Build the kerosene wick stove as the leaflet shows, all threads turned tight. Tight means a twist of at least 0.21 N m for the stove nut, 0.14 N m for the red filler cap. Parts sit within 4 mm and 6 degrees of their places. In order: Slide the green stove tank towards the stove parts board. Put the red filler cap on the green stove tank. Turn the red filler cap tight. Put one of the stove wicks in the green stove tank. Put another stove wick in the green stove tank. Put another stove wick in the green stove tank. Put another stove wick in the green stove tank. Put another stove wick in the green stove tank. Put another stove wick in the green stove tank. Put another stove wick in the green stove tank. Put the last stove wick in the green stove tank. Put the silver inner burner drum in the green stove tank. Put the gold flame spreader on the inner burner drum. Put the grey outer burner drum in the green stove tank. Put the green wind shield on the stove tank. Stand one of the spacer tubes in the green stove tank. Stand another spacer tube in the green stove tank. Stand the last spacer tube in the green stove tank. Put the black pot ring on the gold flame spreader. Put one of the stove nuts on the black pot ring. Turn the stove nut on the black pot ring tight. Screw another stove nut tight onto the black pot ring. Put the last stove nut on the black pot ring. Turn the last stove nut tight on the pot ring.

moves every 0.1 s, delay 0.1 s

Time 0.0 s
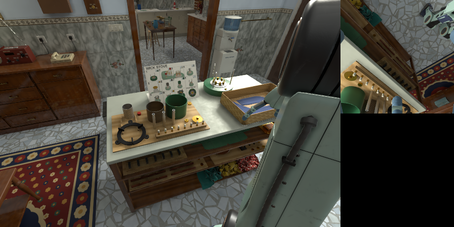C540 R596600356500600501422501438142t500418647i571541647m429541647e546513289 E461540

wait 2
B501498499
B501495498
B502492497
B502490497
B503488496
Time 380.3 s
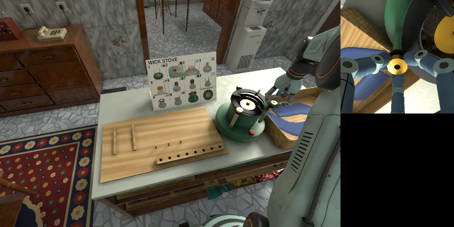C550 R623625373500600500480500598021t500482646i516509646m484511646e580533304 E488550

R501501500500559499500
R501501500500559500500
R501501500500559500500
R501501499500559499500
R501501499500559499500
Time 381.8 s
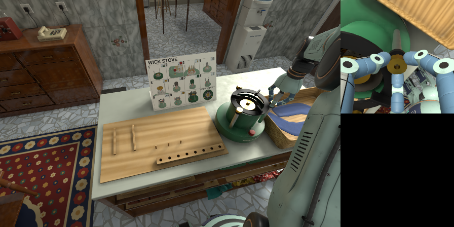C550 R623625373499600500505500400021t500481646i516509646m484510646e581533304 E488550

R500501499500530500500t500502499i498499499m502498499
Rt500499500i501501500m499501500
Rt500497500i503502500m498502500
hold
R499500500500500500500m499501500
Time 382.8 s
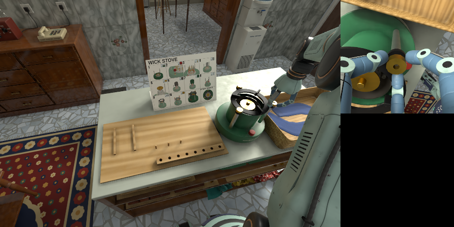C550 R623625373500600500507500400028t500477646i519511646m481512646e581533304 E488550

R500500500500440501500t500499500m499500500
R500500500499441501500
R500500500500440500500i501501500
R499500500500440500500m499500501
R499499499500441500500
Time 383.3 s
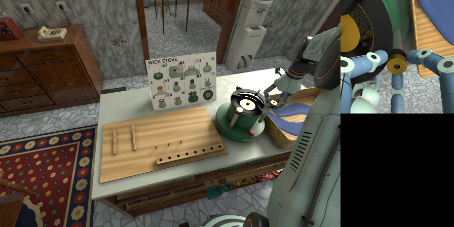C550 R623625373500600500593500463030t500477646i520512646m481512646e580533304 E488550

R500500500500441501500
R500500500500441501500
R500500500500441500500
R500500500500441500500
R500500500500440500500
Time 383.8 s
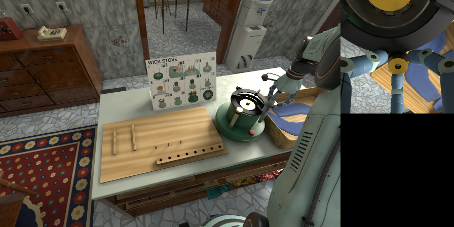C550 R623625373501600500566499575031t500477646i520512646m480512647e580532303 E488550

R500500500500441500500
R500500500499441500500
R500500500499440500500
R500500500500448501500t500504501i497498501m505497500
R500500500500470500500
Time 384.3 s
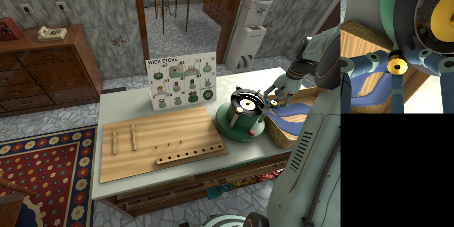C550 R623625373501600500473500596031t500477646i520512646m480512647e580532303 E488550

R500500500500490500500t500504500i496497500
Rt500506500i495497500m501499500
Rt500501499i495497499m501500499
Rt500503498i496498498m506497497
Rt500507497i492495496m511494495
Rt500510496i489494494m514492494
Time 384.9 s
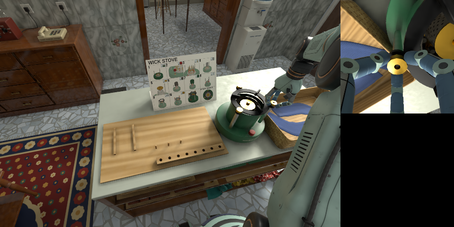C550 R623625373501600501448500585023t500480647i516510647m482510647e580532303 E488550

Rm513493494
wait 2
R500499500500525500500
R500499500500549500500
R500500500500558499500i488495494m513492493
R500500500500559499500t500510495i486494493m514490492
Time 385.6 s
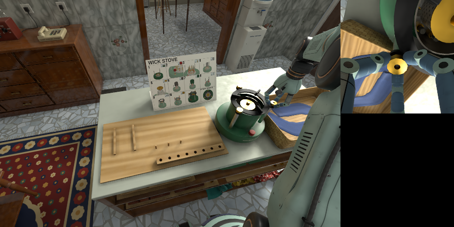C550 R623625373501600500493500600021t500481647i516508647m484510647e580532303 E488550

R500499500500559500500t500511495i485494492m515489492
R500499500500560500500t500512495i484494492m516489491
R500499500500559499500t500511495
R500499499500559499500
R500499499500559500500
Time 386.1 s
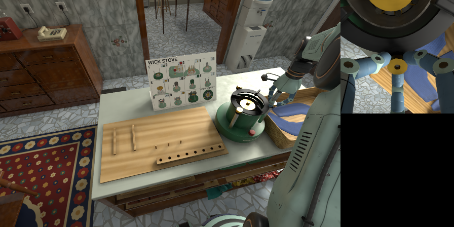C550 R623625373501600499591499541021t500482646i516508647m484510647e580533304 E488550

R500499499500560500500
R500499499500559499500
R500499499500560499500i483494492m515488491
R500499499500560500500
R500499499500560500500
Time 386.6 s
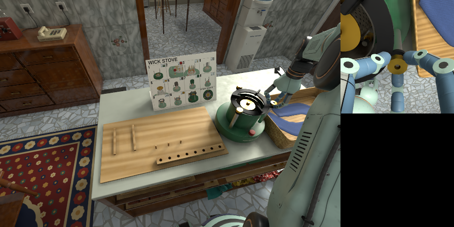C550 R623625373500600499577500437021t500482646i516508647m484510647e581533304 E488550

R499499499500560499500
R499499499500559499500
R499499499500559500500i483495492
R499499499500556500500t500509496i487496494m511491494
R499499499500536500500t500503499i496499498m504497498
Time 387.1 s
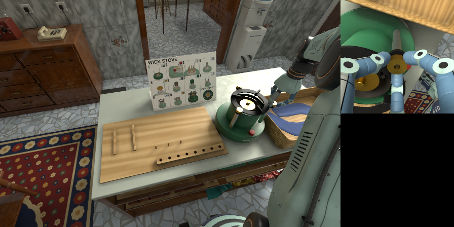C550 R623625373499600500488500401021t500482646i516509647m484509647e581533304 E488550

Rt500499500i501500500m499501500
Rt500497500i503502500m497502500
Rt500496500i503502500m496502500
hold
Rm498501500
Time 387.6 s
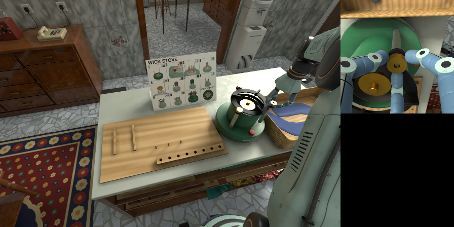C550 R623625373499600500468500405029t500477647i520510647m480511647e581533304 E488550

Ri501501500
R500500500500496500500i501501500
R500500500500476500500
R500500500500453500500i500501500
R500500500500442500500
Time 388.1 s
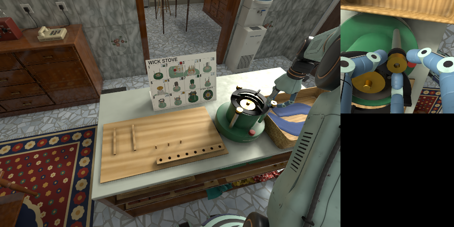C550 R623625373499600500493500400031t500476647i521511647m479512647e581533304 E488550

R500500500500441501500
R500500501500441501500
R500500501500441500500
R500499500500441500500
R500499500500440501500
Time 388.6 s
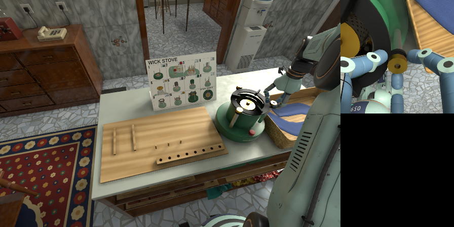C550 R623625373500600499586500449031t500476647i521512647m479512647e581533304 E488550

R500500500500441501500
R500500500500440500500
R500500500500441500500
R500500500500440500500
R500500500500441501500
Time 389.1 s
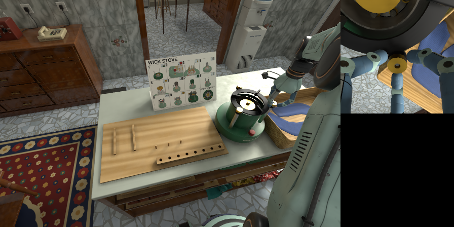C550 R623625373501600499583499555031t500476647i521512647m479512647e580533304 E488550

R500500500499441501500
R500500500500440500500
R500500500500441500500
R500500500500441500500
R500500501500441501500
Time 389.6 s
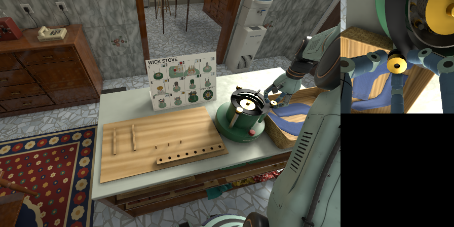C550 R623625373501600501477500597031t500476647i521512647m479512647e580532303 E488550

R500500501500440501500
R500500500500441500500
R500500500500441500500
R500499500500440500500
R500500500500440500500
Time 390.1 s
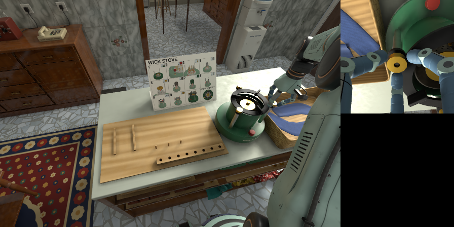C550 R623625373500600501402500521031t500476647i521512647m479512647e580532303 E488550

R500500500500442500500
R500500500500441501500
R500500500500444501500t500506500i495497500m505497500
R500500500500465500500
R500500500t500506500i495497500m505497500
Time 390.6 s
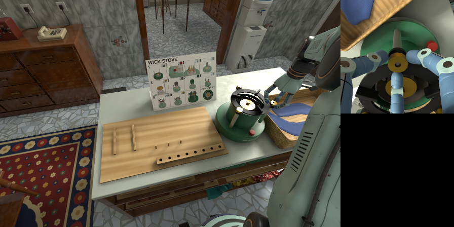C550 R623625373499600501425500434027t500479647i519511647m481511647e581533303 E488550

Rt500501499i499500499m505497499
R500500500500500500500t500504498i495497497m505498497
Rt500509496i489493494m510494495
Rt500512495i485491493m514493493
Rt500509496i488492494m511494494
hold
hold
Rm511495495
hold
R500499500
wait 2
R500499500500525500500
R500499500500550500500
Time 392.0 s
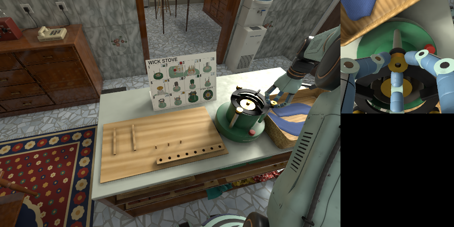C550 R623625373499600501428500431021t500482646i517510647m484509647e581533303 E488550

R500499500500558499500t500510496i486492493m512493494
R500499500500558499500t500512495i484491492m513492493
R500499500500559500500t500513494i483491491m514492492
R499499500500560500500
R499499500500559500500
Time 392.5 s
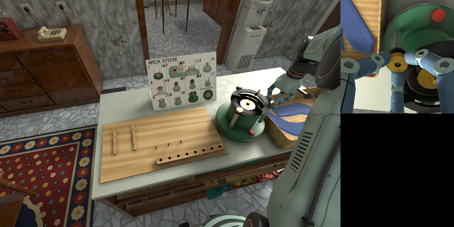C550 R623625373500600501404500526021t500482647i517509647m485509646e580533303 E488550

R499499500500559500500
R499499500500560500500
R499499500500560500500
R499499500500560499500
R498499501500560499500
